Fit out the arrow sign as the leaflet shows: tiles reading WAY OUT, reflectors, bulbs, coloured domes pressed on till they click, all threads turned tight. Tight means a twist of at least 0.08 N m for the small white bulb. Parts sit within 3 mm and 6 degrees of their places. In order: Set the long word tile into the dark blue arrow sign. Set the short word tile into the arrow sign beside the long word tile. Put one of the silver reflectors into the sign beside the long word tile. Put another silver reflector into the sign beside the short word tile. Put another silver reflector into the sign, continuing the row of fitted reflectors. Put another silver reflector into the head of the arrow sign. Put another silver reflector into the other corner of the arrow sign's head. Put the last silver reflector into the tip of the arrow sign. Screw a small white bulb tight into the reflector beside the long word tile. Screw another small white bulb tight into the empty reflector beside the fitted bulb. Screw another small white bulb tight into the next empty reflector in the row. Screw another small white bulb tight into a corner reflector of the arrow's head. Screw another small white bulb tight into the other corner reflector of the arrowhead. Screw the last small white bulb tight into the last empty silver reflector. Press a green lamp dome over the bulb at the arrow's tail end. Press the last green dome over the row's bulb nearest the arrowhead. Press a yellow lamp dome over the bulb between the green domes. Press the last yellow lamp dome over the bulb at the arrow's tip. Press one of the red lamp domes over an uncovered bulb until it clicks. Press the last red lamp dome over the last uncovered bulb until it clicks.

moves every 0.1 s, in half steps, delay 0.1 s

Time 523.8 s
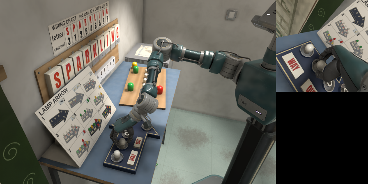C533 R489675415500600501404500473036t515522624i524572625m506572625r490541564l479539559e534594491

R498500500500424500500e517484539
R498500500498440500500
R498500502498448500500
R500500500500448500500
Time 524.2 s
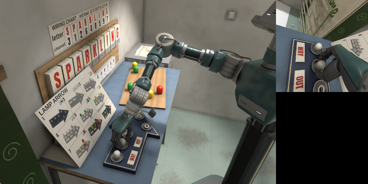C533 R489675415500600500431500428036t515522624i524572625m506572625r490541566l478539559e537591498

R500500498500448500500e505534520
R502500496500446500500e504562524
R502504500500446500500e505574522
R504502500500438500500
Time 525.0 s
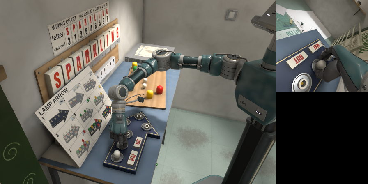C533 R489675416501600500518500402036t515522624i524572625m506572625r490541566l478539559e536610496

R502500498502394502500e475512392
R502502496502394502500
R502500496502394502500e485492365
R502500498504404502500t500502500i500496500m500497500
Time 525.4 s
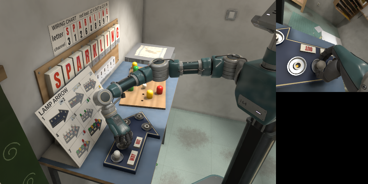C533 R488675416500600499581499441036t515522624i524572625m506572625r490541566l478539559e531614475

R500494498504444502500t500508500i500491500m500491500
R502498500504494500500t500511500i500488500m500488500
R500500504504552502500t500510501i500494500m500493500
R502502502502594502500t501500500m500499500e501500630
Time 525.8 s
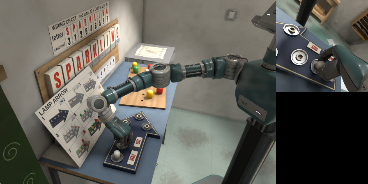C533 R488675415501600499594499465021t514527625i525563626m506564626r490541566l478539559e531613459

R502502504500612500500t502512496i498492497m500494497r500500499l500500499
R504502502500616498500t504523491i497486495m499487494r500500497l501500497e523492640
R502502500500614500500t505531487i497483493m499482491
R502500500498610502500t505529488m499483492r500500497l501501497e531474606
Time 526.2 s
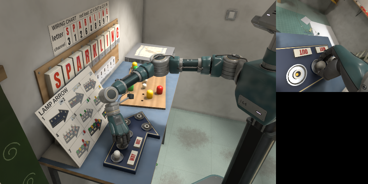C533 R489675416501600501541501409019t514530624i524563626m506564625r490541564l479539557e532612485

R502500500498596502500t505530488i497482494m500482492r500500497
R502500500498582502500i496482494l500500498e519454551
R502500500500574502500t504529488r500500497l500500498
R502500500500568502500e507428511
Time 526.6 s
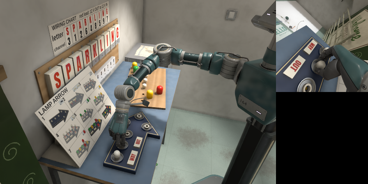C533 R489675415500600500476500403018t515530624i525562626m506564625r490541561l479540555e537605500

R502500500500562500500r500501497l500501498
R504500500500556500500
R504500500500556500500
R504500500500562500500i496482493r499501498l500501498
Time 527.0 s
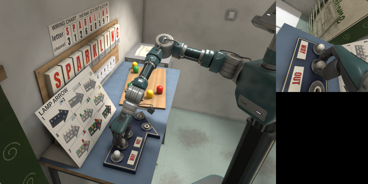C533 R489675415501600500437500422018t515530624i525562626m506564625r490541558l479541552e537592499

R504500498500570500500
R504500498500576502500
R504500498500588500500e486504465
R502500496500602500500
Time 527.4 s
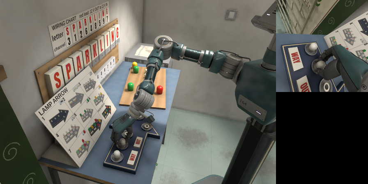C533 R489675415500600499407500464018t515530624i524563626m506563625r490542556l478542551e536593496

R502500496502612500500
R502500496500614500500e480510412
R502500496500614500500
R502498498500614498500
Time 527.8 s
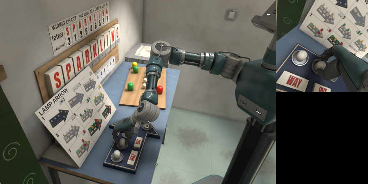C533 R488675415500600499409500542018t513529624i524562626m507564626r490542556l478542551e531595480

R502500498500616498500e495528420
R504500498500614498500t510531488i497485494r500501500
R508498501500582498500t516530488m498480491
R510498501500538498500t521529489i497489496m498478490
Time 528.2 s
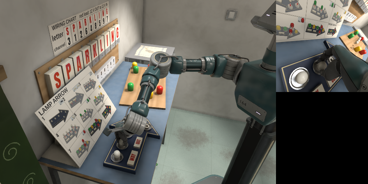C533 R487675415499600500467500595014t502532622i524557624m508566626r490543556l478542551e530600461

Rt524529489
Rt525530489i497490496
Rt519528490i497490496
R508498497500492498500t511512497i498495498m496491496
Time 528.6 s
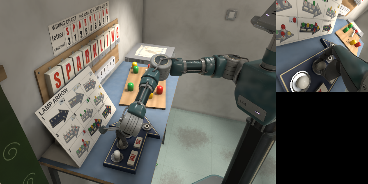C533 R487675415499600500475500597014t502532622i525557625m511565626r490543556l478542551e530602458

R508498497500482498500t499500500i499500500m499500500
R508498499500482498500t500499500i500501500m500501500
Rt499498500i499501500m501501500
Rt500498499i499500499m501501499
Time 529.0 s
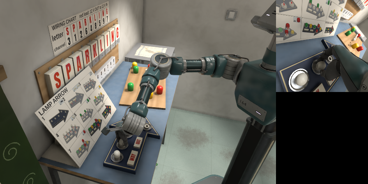C533 R488675415499600500466499594019t502530622i526561626m510567626r490543556l478542551e530601459

Rt500496500i499501499m501503499
R504488498t506492501i500510499m498507499r500498504l500498504
R504468498t509498502i499506500m497501500r500499504l500499503e501476518
R505452512500494500500t509495502i498510500m497504500r500499507l501498505e500466534
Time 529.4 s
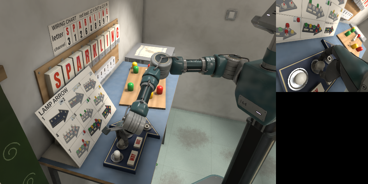C533 R489673415500600500466500594031t505524623i525568625m510572625r490541558l478540553e530601460

R508444533500488500500t507495501m498503500r500499505l501500503e502462564
R514456563500482500500i499504500m498503500r500499505l500500503e506464597
R522476590500478500500r500500502l500500503
R527492606500476500500t501499500r500500502l500500502
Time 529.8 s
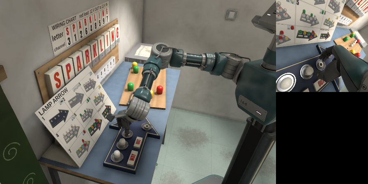C533 R490663425500600500457500590040t514520624i523575625m507575625r490540565l478540557e530593470

R527498610500476500500
R527500610502476500500l501500501
R527502610502476500500e555502634
R527502610502476500500l500499501e567508633
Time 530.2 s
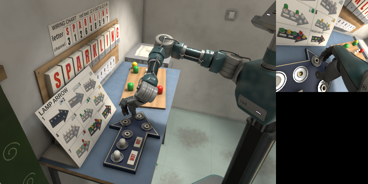C533 R496663448500600500442500581041t514519624i523575625m506575625r490540566l479540559e536592496

R527500610500476500500e580514628
R527500610500476498500
R527500610502476500500
R527502610502476500500
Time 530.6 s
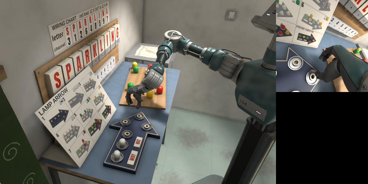C533 R502663471500600499428501570041t514519624i523575625m506575625r490540566l478539560e551594522

R527502610502476500500
R527500610500476500500
R527500608500476500500
R527502608502476500500
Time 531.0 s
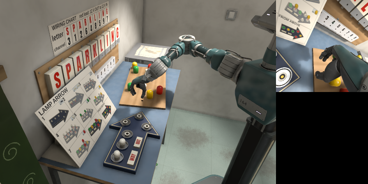C533 R507663495500600499417501556041t514519624i523575625m506575625r490540566l478539560e576605542

R525502610502476500500e632556531
R525502610502476500500e625550518
R525502608500476500500
R525502608500476500500
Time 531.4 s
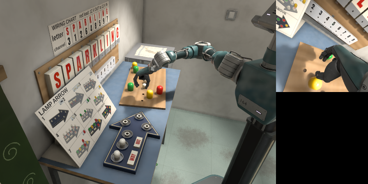C533 R513663518500600500408500540041t514519624i523575625m506575625r490540566l478539560e604616549

R525504608500476500500
R524510598502476502500e563516494
R519520581502476502500
R511518549502482500500
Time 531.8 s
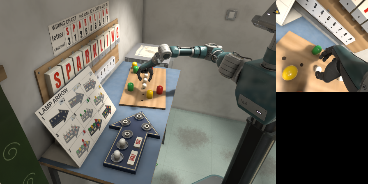C533 R518664540500600500403500523041t514519624i523575625m506575625r490540566l478539560e622619549

R503510518
R500502500
R498500496500500500500
hold
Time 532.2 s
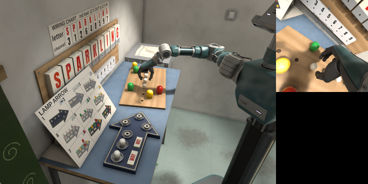C533 R519666545500600500402500518041t514519624i523575625m506575625r490540566l478539560e625620549

hold
R497522492
R495548490
R495558492e488510499
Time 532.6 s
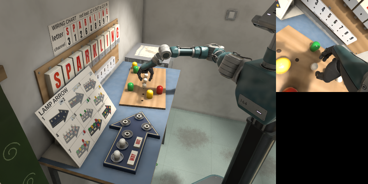C533 R519669544500600500402500518041t514519624i523575625m506575625r490540566l478539560e625620549

R496550494t501501500m500499500e490516497
R498536496t501507500i500494500m500493500
R500524496t500512500i500489500m500488500
R500514496t500511500i500489500m500488500
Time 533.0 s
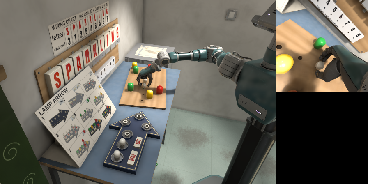C533 R518678544500600500402500518033t515523624i524571625m506570625r490540566l478539560e624622549

Rt500510500i500489500
Rt500503499i500500499m500498499
Rt501511496i499498498m500495497r500500497l501501498
Rt502519493i499495497m500491495
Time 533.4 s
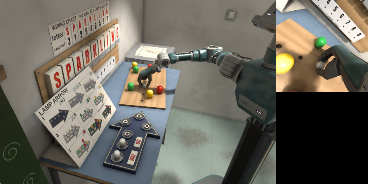C533 R518679544500600500402500518021t515528625i524564625m506565626r490540566l478539560e624622549

Rt502519493i499493498m499490495r500500497l501501497
Rt502519494i499491498m499488496r500500497
R500500496t501517495r500500497l500500498
R500496496t500512497i499494499m500491497r500500497l500500498
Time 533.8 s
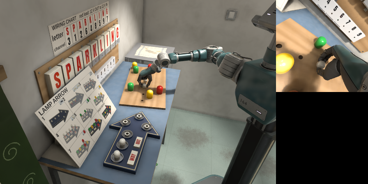C533 R518679544500600500402500518019t516531624i524564625m506565625r490540562l479540556e624622549

R500492496r500500497l500500498
R500486496l500501498
R500478496r500501497l500501498
R499464486500494500500
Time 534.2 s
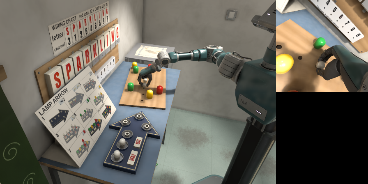C533 R518677544500600500402500518019t515529624i524563625m506564626r490540559l478541554e624622549

R494450472500488500500l500501498
R488454443500482500500r500501499e476490504
R480470412500478500500e464496504
R475486392500474498500e452492505
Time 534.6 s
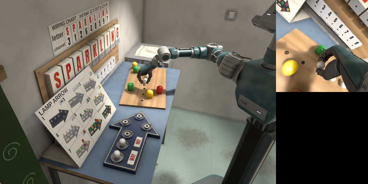C533 R517668536500600500400500508019t515529624i524563625m506564625r490542557l478542551e623619549

R476496386500474498500r499501499e446488504
R476500386500476500500e442488502
R476500386500476500500e436486500
R476500386500474500500e432482497
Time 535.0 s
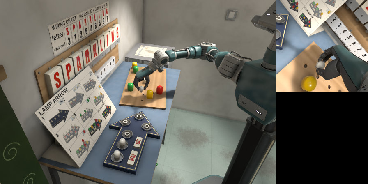C533 R511667513500600500401500490019t515529624i524563625m506564625r490543556l478542551e612617550

R476500386500474500500e426478493
R476500386500476500500e421472489
R476502386500476500500e417472482
R475502388500476500500
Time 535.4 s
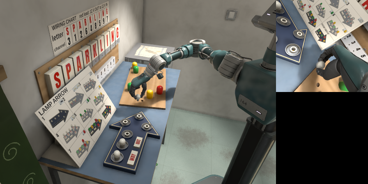C533 R506666490500600500404500472019t515529624i524563625m506564625r490543556l478542551e595612548

R475500388500476500500t500515495m500491496
R478502386500474500500t500516495i499494498r500501500
R478502386500474500500t500514496i499495498
R476500386500476500500t501516495i499494498m500490496
